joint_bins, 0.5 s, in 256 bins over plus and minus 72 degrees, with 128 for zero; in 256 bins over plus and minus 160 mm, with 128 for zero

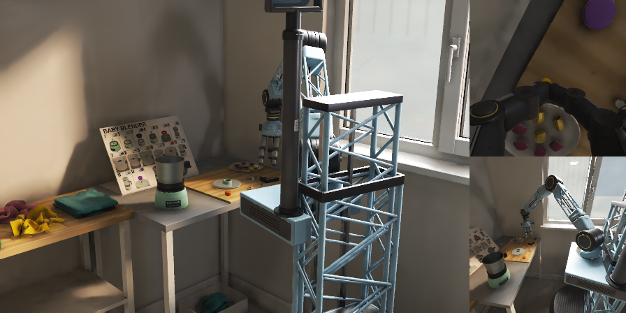R joints 34 43 15 88 -14 51 -145, 745 -296 85, 0 -1 -100, -67 74 0, 0, tips 0 -9 175, 30 97 175, 0 8 177, -30 101 174. Torso joints 441. Base. Camera -1301 1128 776, 83 -49 -27, -51 -86 0

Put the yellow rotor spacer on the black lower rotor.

116 112 126 143 134 129 158 0 128 128 128 128 127 128 128 128 128 128 124 130 128 128 128 128
